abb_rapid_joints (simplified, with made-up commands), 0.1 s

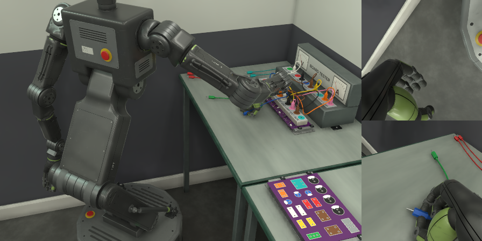R joints 12 61 -19 72 103 -85 -77, 341 -423 794, -27 9 -96, 34 94 -1, 0, tips 18 35 105, 19 56 106, 6 43 65, -10 41 57, -22 41 52. L joints -33 11 -1 44 9 -29 37, -161 303 439, -69 -32 -65, -40 -58 71, 36, tips 15 -21 124, 21 -72 126, 4 -73 125, -12 -73 122, -27 -75 109. Torso joints 446. Base. Camera -963 -863 1668, 72 42 -55, 50 -87 -1
T_ROB_R: MoveAbsJ [12.3,60.6,-19.1,72.3,102.9,-84.8,-77.2], v10, fine, tool0;
T_ROB_R: g_MoveTo 0.0;
T_ROB_R: Set_thumb [17.9,35.1,105.0];
T_ROB_R: Set_index [18.8,55.6,106.3];
T_ROB_R: Set_middle [6.5,43.5,64.5];
T_ROB_R: Set_ring [-10.0,41.3,57.2];
T_ROB_R: Set_little [-21.8,40.9,52.0];
T_ROB_L: MoveAbsJ [-33.2,10.8,-1.4,43.9,9.4,-29.0,37.3], v10, fine, tool0;
T_ROB_L: g_MoveTo 36.1;
T_ROB_L: Set_thumb [15.3,-21.3,124.5];
T_ROB_L: Set_index [21.0,-72.3,125.6];
T_ROB_L: Set_middle [4.1,-72.5,125.2];
T_ROB_L: Set_ring [-12.4,-73.0,121.7];
T_ROB_L: Set_little [-27.2,-75.4,109.2];
Set_torso [446.3];
Set_base [0.0,0.0,0.0];

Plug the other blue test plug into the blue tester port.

T_ROB_R: MoveAbsJ [11.9,61.8,-18.4,74.0,103.6,-85.2,-75.9], v80, fine, tool0;
T_ROB_R: g_MoveTo 0.5;
T_ROB_R: Set_thumb [18.9,48.1,99.0];
T_ROB_R: Set_index [20.8,43.6,100.3];
T_ROB_R: Set_middle [6.5,44.5,62.8];
T_ROB_R: Set_ring [-10.1,41.4,56.9];
T_ROB_R: Set_little [-21.4,40.9,52.0];
T_ROB_L: g_MoveTo 36.6;
T_ROB_L: Set_thumb [15.4,-21.1,124.5];
T_ROB_L: Set_index [21.0,-72.4,125.7];
T_ROB_L: Set_middle [4.1,-73.2,125.2];
T_ROB_L: Set_ring [-12.5,-72.9,121.7];
T_ROB_L: Set_little [-27.2,-76.0,109.5];
